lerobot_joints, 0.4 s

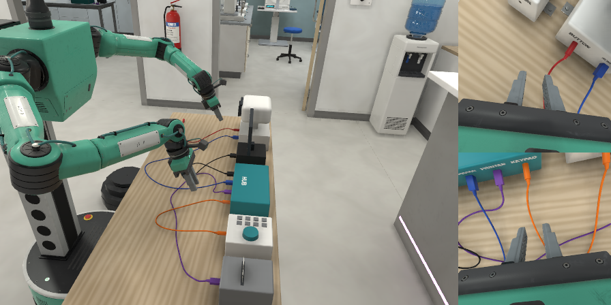R joints 72 52 -85 108 59 -73 60, 618 -260 926, 34 0 -94, -1 -100 0, 25. L joints 71 52 -86 103 -129 76 -99, 643 311 912, 38 16 -91, 41 -91 1, 27. Torso joints 685. Base. Camera 775 -1108 1573, -5 85 -52, 100 8 4
{"right_j1.pos": 72.1, "right_j2.pos": 52.0, "right_j3.pos": -85.5, "right_j4.pos": 107.6, "right_j5.pos": 59.2, "right_j6.pos": -73.4, "right_j7.pos": 59.9, "right_grip.pos": 23, "left_j1.pos": 70.9, "left_j2.pos": 52.0, "left_j3.pos": -86.2, "left_j4.pos": 103.3, "left_j5.pos": -128.7, "left_j6.pos": 76.2, "left_j7.pos": -99.1, "left_grip.pos": 24, "t1.pos": 685.1, "forward.pos": 0.0, "left.pos": 0.0, "turn_left.pos": 0.0}

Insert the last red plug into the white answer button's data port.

{"right_j1.pos": 72.1, "right_j2.pos": 52.0, "right_j3.pos": -85.5, "right_j4.pos": 107.6, "right_j5.pos": 59.2, "right_j6.pos": -73.4, "right_j7.pos": 59.9, "right_grip.pos": 23, "left_j1.pos": 67.1, "left_j2.pos": 57.4, "left_j3.pos": -84.5, "left_j4.pos": 113.1, "left_j5.pos": -129.9, "left_j6.pos": 89.8, "left_j7.pos": -70.3, "left_grip.pos": 24, "t1.pos": 685.2, "forward.pos": 0.0, "left.pos": 0.0, "turn_left.pos": 0.0}
